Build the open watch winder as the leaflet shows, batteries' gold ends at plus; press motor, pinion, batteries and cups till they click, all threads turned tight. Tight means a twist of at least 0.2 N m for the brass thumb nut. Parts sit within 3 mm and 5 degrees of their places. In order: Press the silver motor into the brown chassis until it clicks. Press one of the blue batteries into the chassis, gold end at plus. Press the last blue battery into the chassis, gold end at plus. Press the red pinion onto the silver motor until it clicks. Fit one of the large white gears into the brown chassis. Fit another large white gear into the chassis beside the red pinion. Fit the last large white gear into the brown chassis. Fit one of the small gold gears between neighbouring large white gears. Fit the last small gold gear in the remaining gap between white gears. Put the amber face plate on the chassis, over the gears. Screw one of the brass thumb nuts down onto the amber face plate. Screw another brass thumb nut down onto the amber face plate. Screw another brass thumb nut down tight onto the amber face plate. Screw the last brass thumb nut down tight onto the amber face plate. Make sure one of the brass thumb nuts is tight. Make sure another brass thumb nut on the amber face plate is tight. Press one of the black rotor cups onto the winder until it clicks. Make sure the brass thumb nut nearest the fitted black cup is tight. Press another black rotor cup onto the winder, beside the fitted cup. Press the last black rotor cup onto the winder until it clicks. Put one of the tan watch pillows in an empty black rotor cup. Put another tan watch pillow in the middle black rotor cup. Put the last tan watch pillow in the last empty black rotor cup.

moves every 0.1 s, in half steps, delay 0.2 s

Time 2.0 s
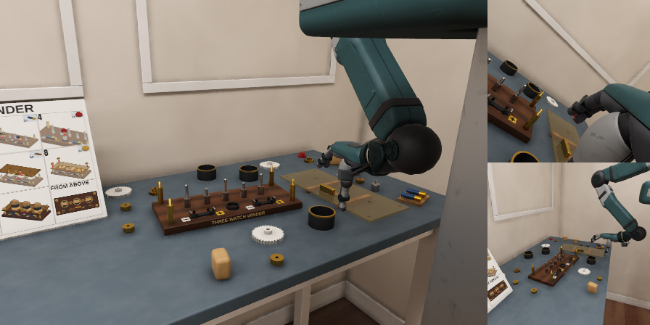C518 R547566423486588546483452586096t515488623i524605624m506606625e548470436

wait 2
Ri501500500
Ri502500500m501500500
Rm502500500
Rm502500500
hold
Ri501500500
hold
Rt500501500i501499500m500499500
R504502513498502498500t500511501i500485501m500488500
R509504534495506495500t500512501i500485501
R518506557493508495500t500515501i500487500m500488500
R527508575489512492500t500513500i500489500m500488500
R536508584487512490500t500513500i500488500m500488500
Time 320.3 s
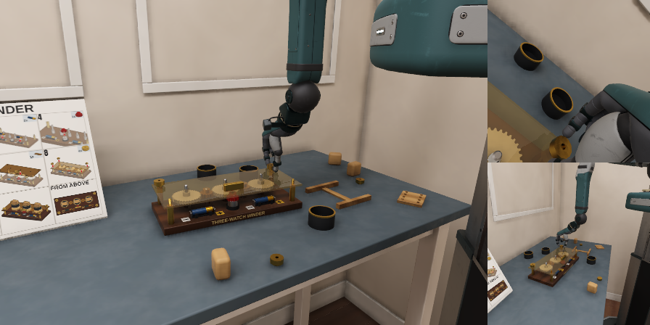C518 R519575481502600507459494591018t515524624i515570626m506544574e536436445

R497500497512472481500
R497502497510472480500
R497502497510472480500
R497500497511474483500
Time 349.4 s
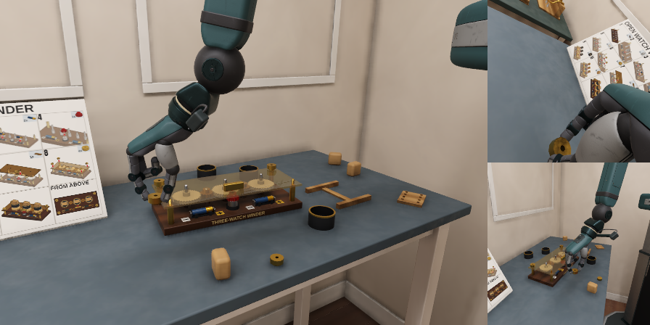C518 R463558395500600500403500526010t515528624i515562625m507545562e518421384

R500500500 B500500424
R500500502 B500500422
B500500419
B500500418
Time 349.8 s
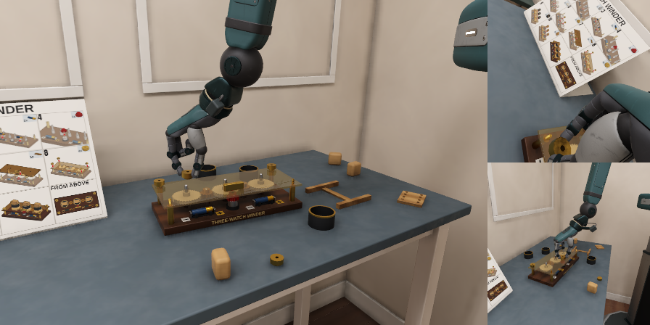C518 R475558426500600500412500547010t515528624i515562625m507545562e526421403

B500500418
B500500420
B500500421
B500500425
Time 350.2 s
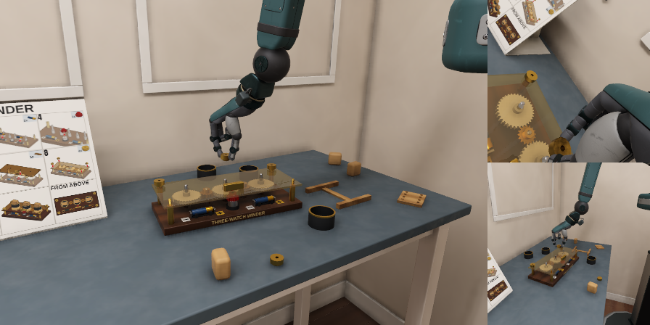C518 R495558456500600500426500567010t515528624i515562625m507545562e539421422

B500500430
B500500435
B500500442
B500500450
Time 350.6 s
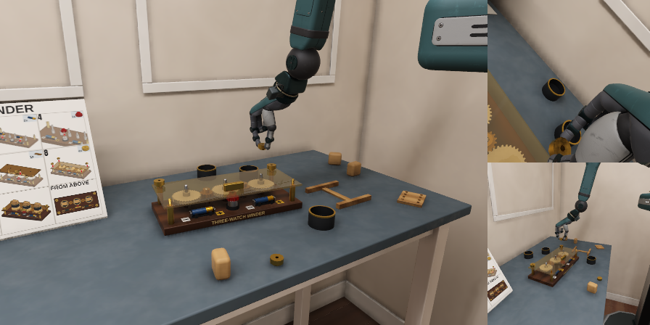C518 R518558478500600500442500581010t515528624i515562625m507545562e553421435

R499500498 B500500458
B500500466
B500500475
R500498500 B500500483
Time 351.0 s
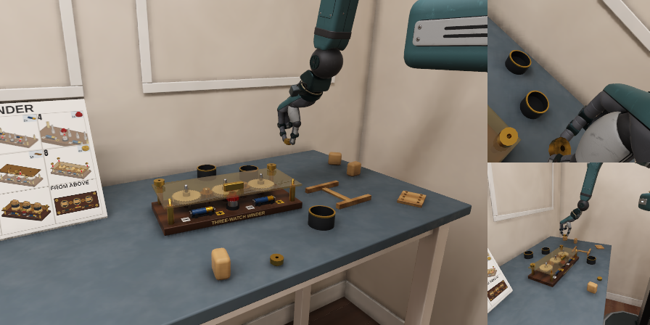C518 R534558489500600500453500588010t515528624i515562625m507545562e563421441

R499498498
hold
hold
hold
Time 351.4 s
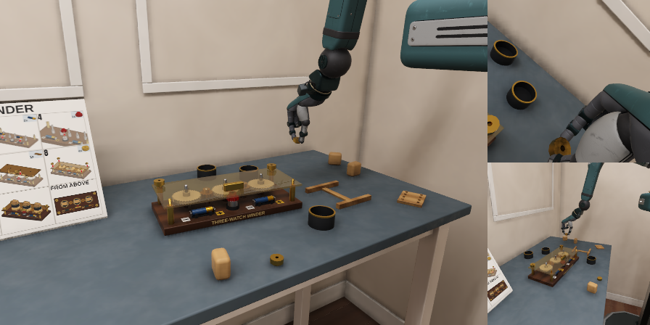C518 R538558491500600500455500590010t515528624i515562625m507545562e566421442

hold
hold
E513500
E537500
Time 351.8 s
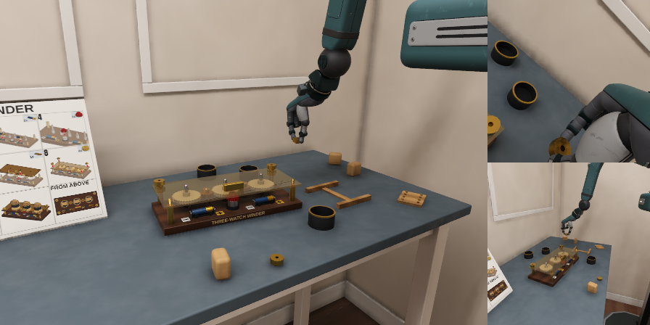C518 R537558491500600500455500589010t515528624i515562625m507545562e566421442

E569500
E601500
E628500
E646500
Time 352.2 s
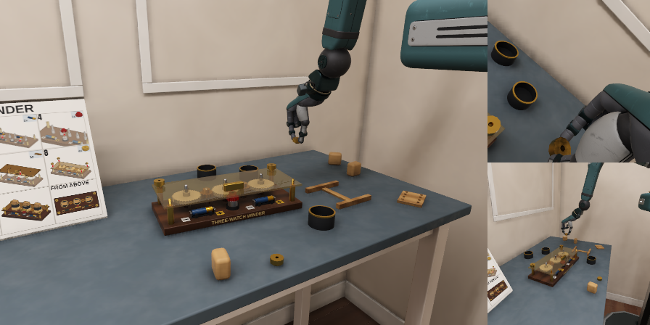C518 R537558491500600500455500589010t515528624i515562625m507545562e566421442

E653500
E649500
E635500
E612500
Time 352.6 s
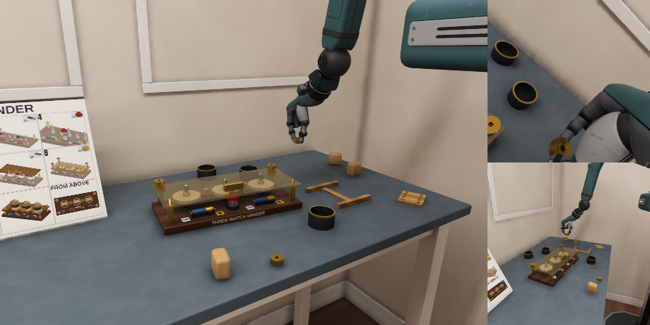C518 R537558491500600500455500589010t515528624i515562625m507545562e566421442

E580500
hold
hold
hold
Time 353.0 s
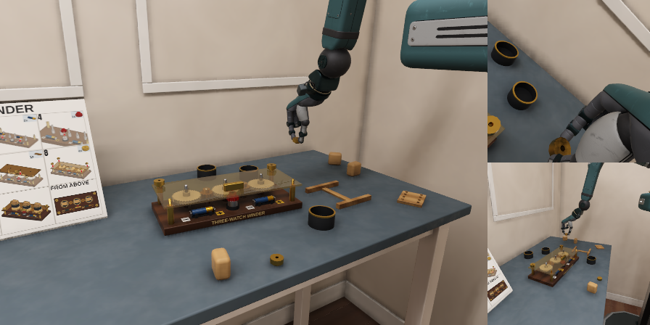C518 R537558491500600500455500589010t515528624i515562625m507545562e566421442

hold
hold
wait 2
R479502491500496500500
R456504483500490500500
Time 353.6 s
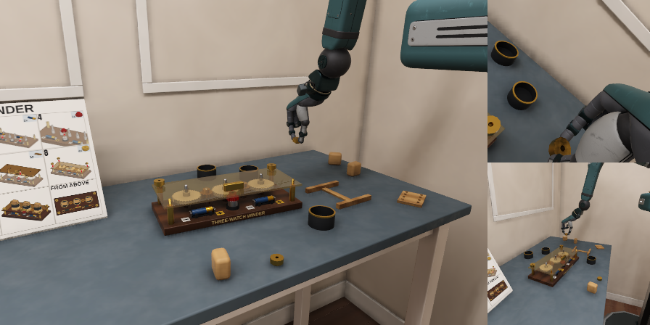C518 R537558491500600500455500589010t515528624i515562625m507545562e566421442

R434506473500484500500
R420508465500482500500
R413508458500480500500
R410508453500480500500
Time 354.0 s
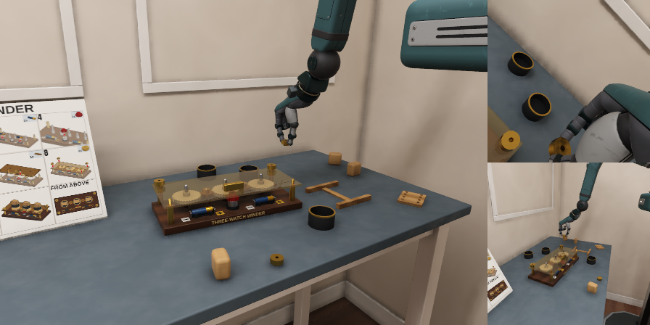C518 R525559485500600500446500584010t515528624i515562625m507545562e558423439

R408508448500480500500
R411508443500478500500
R414508440500478500500
R416508437500480500500
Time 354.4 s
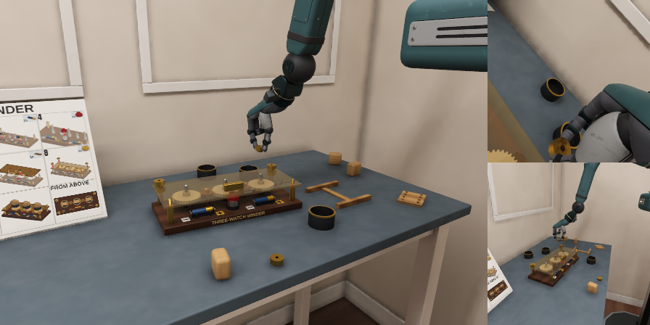C518 R506561475500600500434500575010t515528624i515562625m507545562e548425433

R419508434499480501500
R421508430499480501500
R423508427501480501500
R429508424501480501500
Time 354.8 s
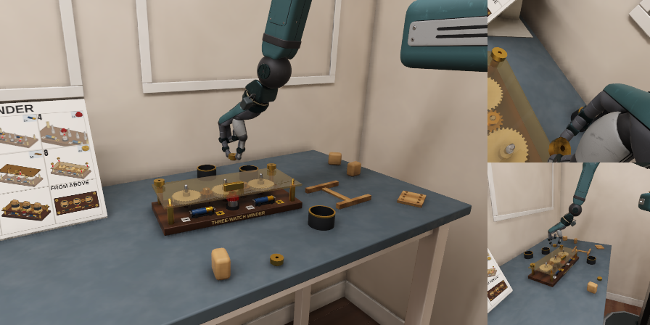C518 R489563461500600500423500564010t515528624i515562625m507545562e538428425

R432508421500480500500
R433508420500480500500
R436508417500480500500
R440506415499480501500
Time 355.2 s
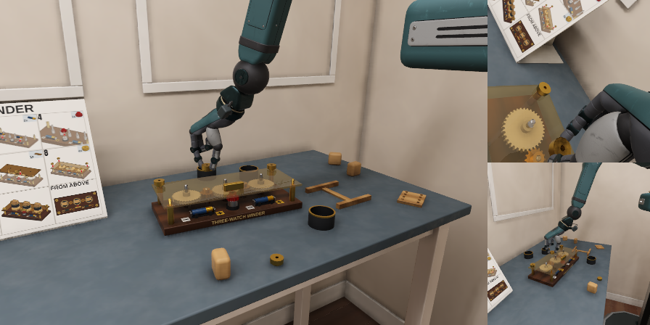C518 R474565445500600500414500551010t515528624i515562625m507545562e531431415

R447506416499482501500
R456508425499484501500
R468516444500488500500
R479522467500492500500
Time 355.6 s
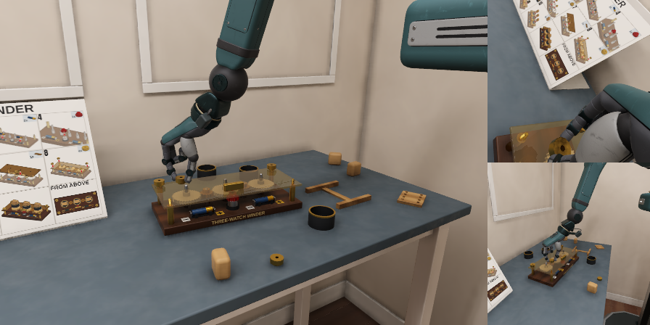C518 R463566428500600500408500539010t515528624i515562625m507545562e525434406

R491518483
hold
hold
hold
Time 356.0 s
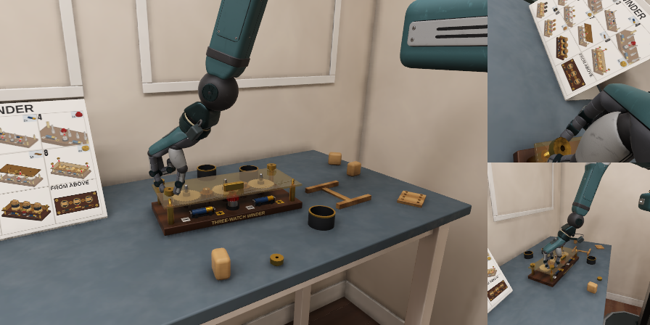C518 R460570424500600500407500536010t515528624i515562625m507545562e523437404

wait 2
R499502501
R499506501500498497500
R497510503
R497510503
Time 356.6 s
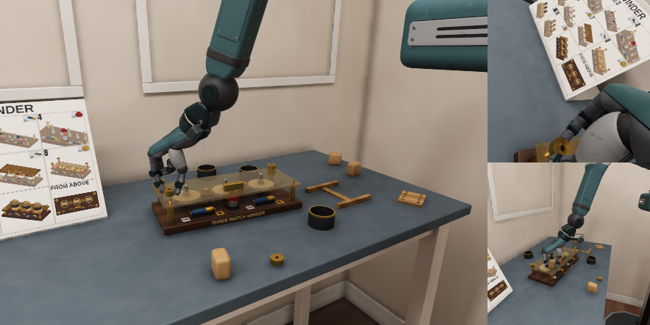C518 R460570424500600500407500536010t515528624i515562625m507545562e523437404

R499510501
R500510500
R500510500
R500510500
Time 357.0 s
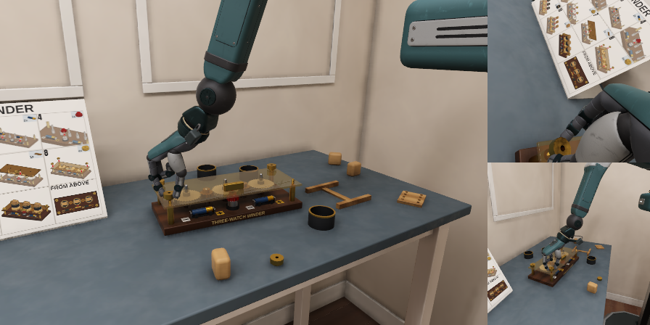C518 R459572424502600500406501535010t515528624i515562625m507545562e522440404

hold
R500498500
hold
hold
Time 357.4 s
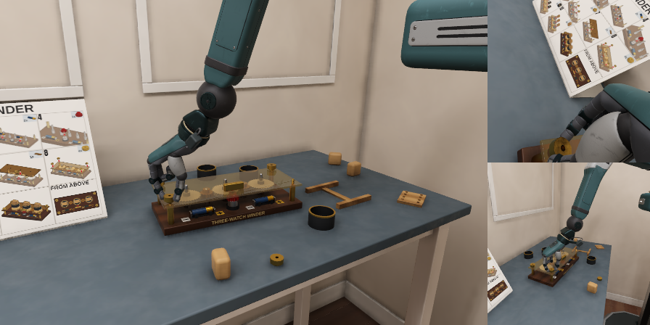C518 R459574424501600500406501535010t515528624i515562625m507545562e522441404

hold
hold
hold
R517502508500502500500t501508498i501494499
R533504515500504500500t500502500i500499500
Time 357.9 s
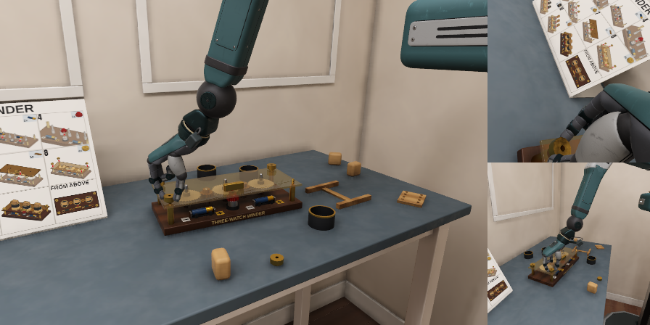C518 R459573424501600500406501535010t515528624i515562625m507545562e522441404

R525504526501506499500t499497500i500500499
R506504531t499493501i501500499
R478500509500500500500t499495500i500501499
R459500483500494500500i500504500m500498503
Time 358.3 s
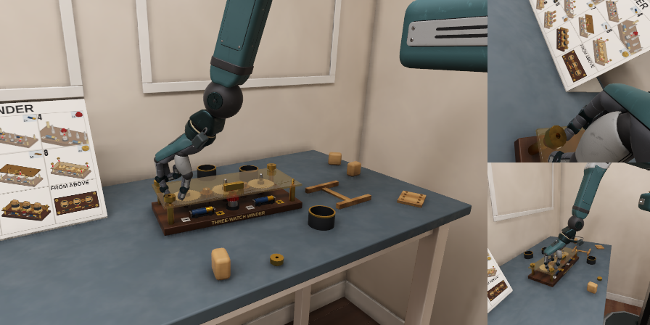C518 R463574428501600501407501538010t516529624i515564625m507545563e523441407

R459500461500490500500m500498507
R475500451500490500500t502501500m500498507
R500500462t508508500m500500506
R522500485t507510500m500500502
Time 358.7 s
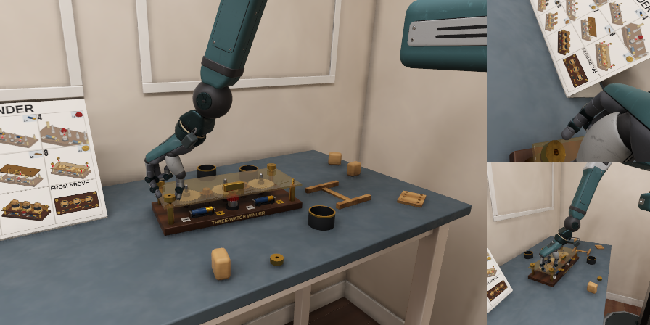C518 R457574424502600501406502533022t509518624i515568625m507543567e521442402

R540500516500506500500t502504500m500500502
R543498541500510500500t499500500m499500502
R524500548500510500500
R501502540499508499500i500495500m500501502
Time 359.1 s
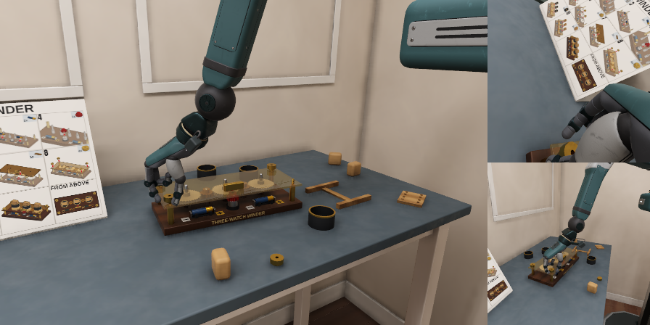C518 R461574423501600501406501534015t517527624i515571626m507543571e522440404

R475500512500500500500i500497500
R460500484500494500500
R462500461500490500500m500500501
R475500451500490500500
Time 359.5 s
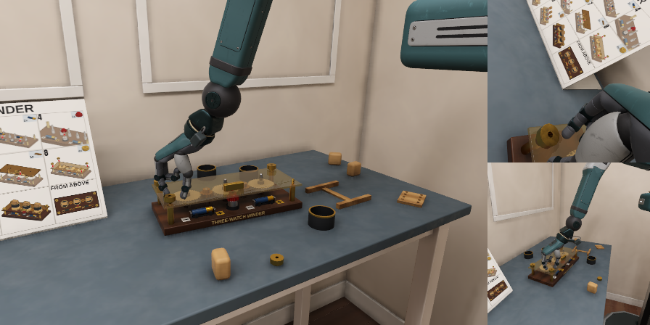C518 R460574428501600501407501537015t515526624i515568626m507544573e522442405

R498498462t508507500
R522498485t506509499
R541500517500506500500t502504500
R543500541500510500500t500501500
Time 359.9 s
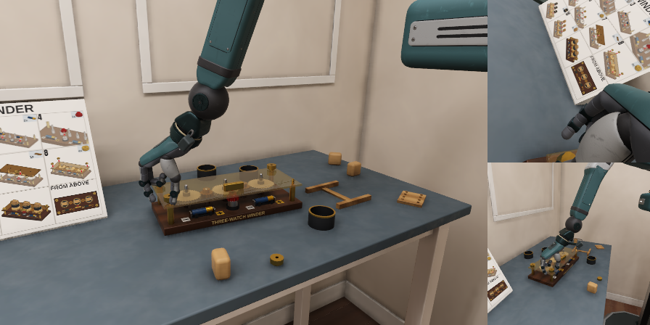C518 R457574420502600501405502532016t515524625i515568626m507544574e521441402

R522500546500510500500t499499500
R502502538500508500500
R475500512500500500500
R460500484500494500500
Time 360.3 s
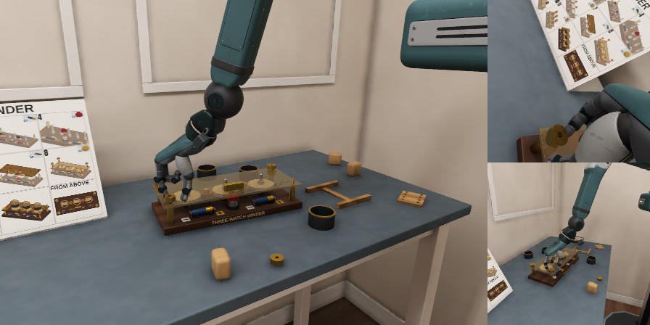C518 R463574428502600501407501538015t516526624i515569626m507544574e523441407

R462500461500490500500
R475500451500490500500
R498498462t506507500
R522498485t505509499
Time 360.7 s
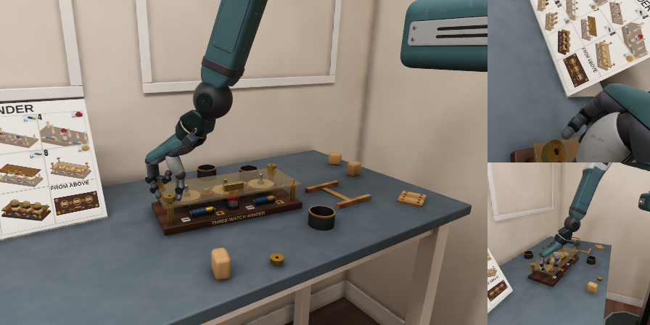C518 R457574424502600501406502534022t511519625i515568626m507544574e521442402

R541500517500506500500t501503500
R543500541500510500500
R522500546500510500500t499499500
R501502540
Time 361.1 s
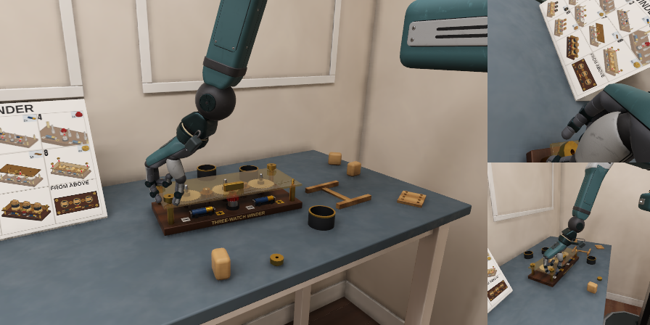C518 R461574423501600501406501535015t516527624i515571626m507544574e522440404

R475500512500500500500
R460500484500494500500
R462500461500490500500
R475500451500490500500
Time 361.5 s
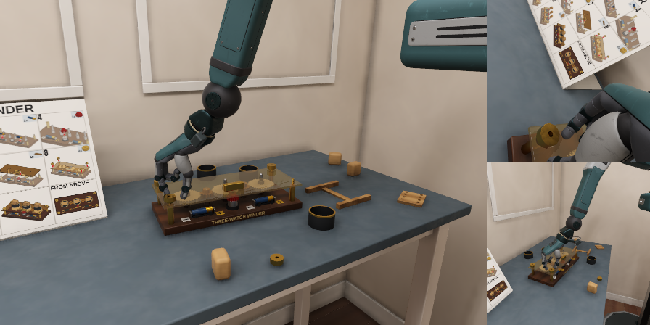C518 R460574428502600501407501537015t515526624i515568626m507544574e522442405

R498498462t507507500
R519498485t505509499
R526500514500504500500t502504500
R515500531500506500500t500501500
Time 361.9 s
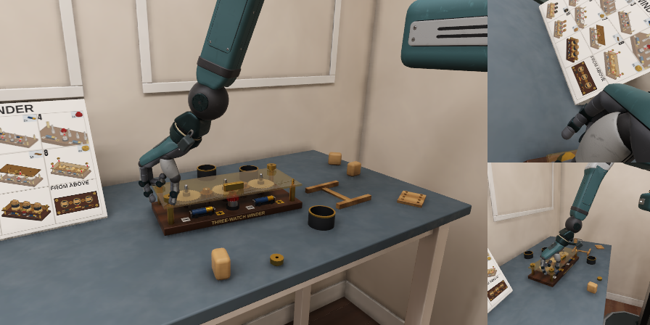C518 R457574420502600501405502532016t515525625i515568626m507544574e521441402

R505500524t499499500
R500500508500502500500
hold
hold
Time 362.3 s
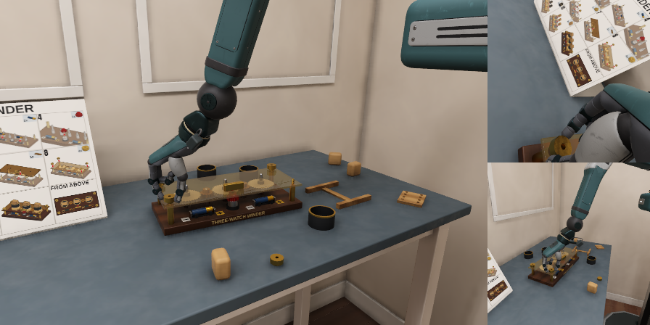C518 R460574424502600501406502535014t516526624i515568626m507544574e522441404

hold
hold
R516500504500502500500
R530500512500504500500
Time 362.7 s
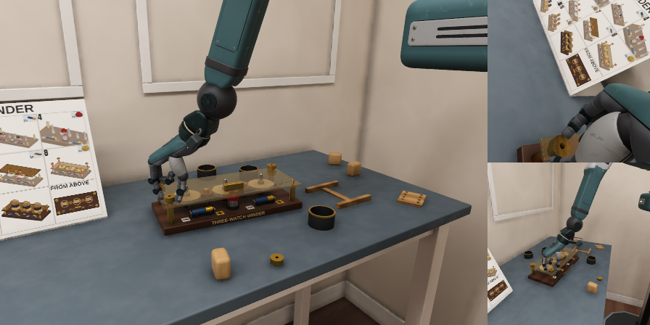C518 R460574425502600501406502535015t515526624i515568626m507544574e522441404

R519500524500506500500
R501502528
R473500511500500500500
R457500484500494500500
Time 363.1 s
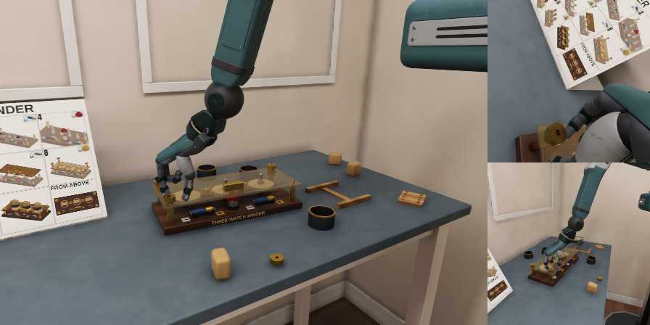C518 R463574428502600501407501538015t515526624i515568626m507544574e523441407

R461500460500490500500
R476498450500490500500
R498498462t507507500
R522500485t506509499
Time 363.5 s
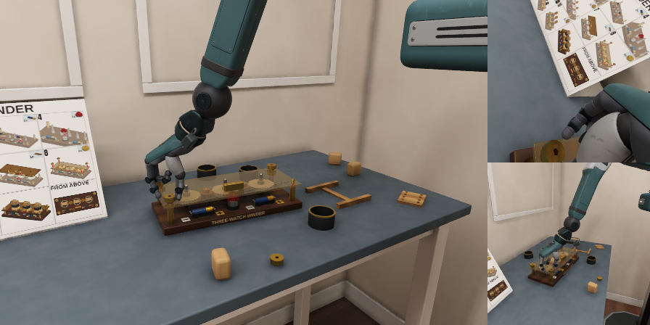C518 R457574424502600501406502533022t509518625i515568626m507544574e521443402

R541502517500506500500t502504500
R543498541499510501500t500501500
R522498546500510500500t499499500
R502502538500506500500
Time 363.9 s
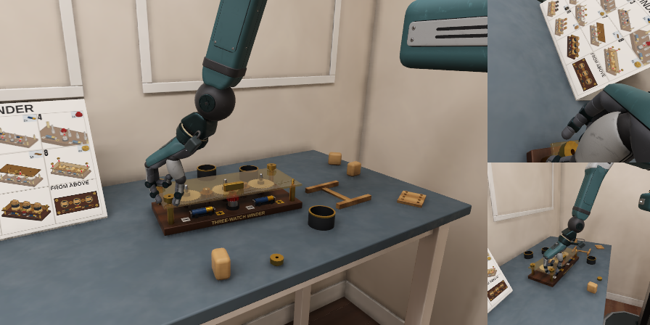C518 R461574423502600501406501535015t516527624i515571626m507544574e522440404

R475500512500500500500
R460500484500494500500
R461500460500490500500
R475500451500490500500
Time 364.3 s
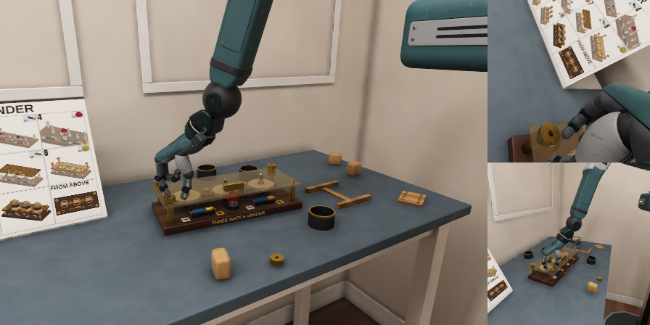C518 R460574428502600501407501537015t515526624i515568626m507544574e522442405

R499498463t506507500
R522498485t505509499
R541500517500506500500t501503500
R542500543500510500500
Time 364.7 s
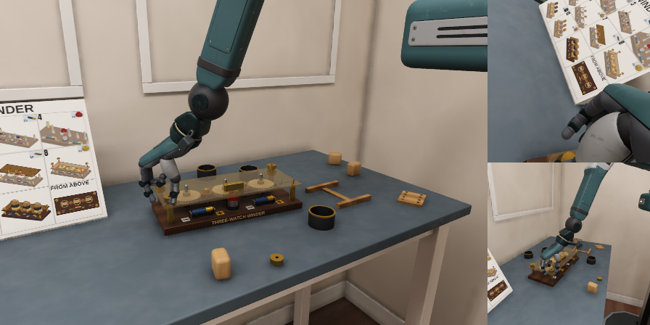C518 R457574420502600501405502532016t515525625i515568626m507544574e521441402

R522500546500510500500t499499500
R502502538500508500500
R475500512500500500500
R460500484500494500500
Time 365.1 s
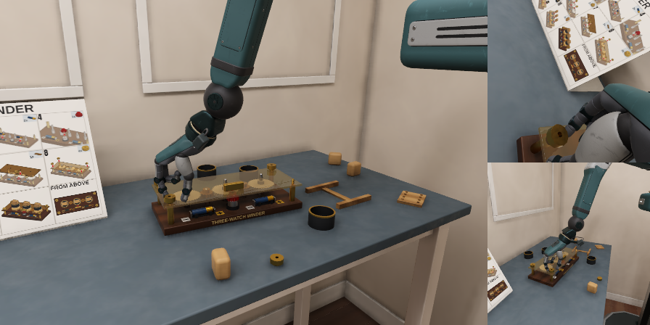C518 R463574428502600501407501538015t516526624i515569626m507544574e523441407

R459500461500490500500
R475500451500490500500
R499498463t507507500
R522498485t506509499
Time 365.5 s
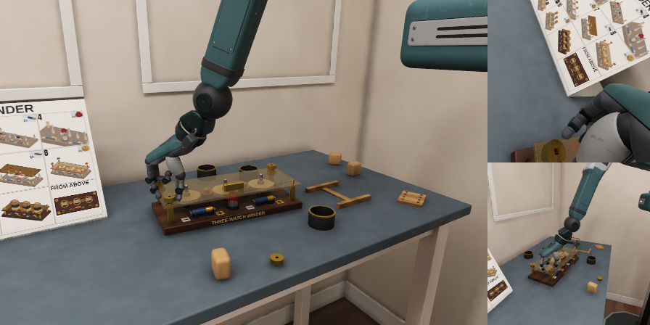C518 R457575424502600500406502534022t510518625i515568626m507544574e521443402

R540500516500506500500t502504500
R543500541500510500500t500501500
R524500548500510500500
R502502538500506500500t499499500
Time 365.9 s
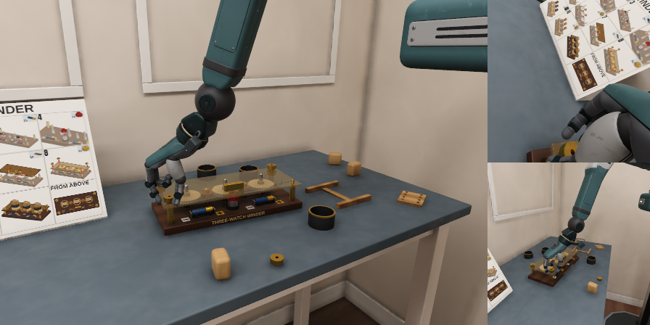C518 R461574423502600501406501535015t517527624i515571626m507544574e522440404

R475500512500500500500t499499500
R460500484500494500500
R459500461500490500500
R475498451500490500500
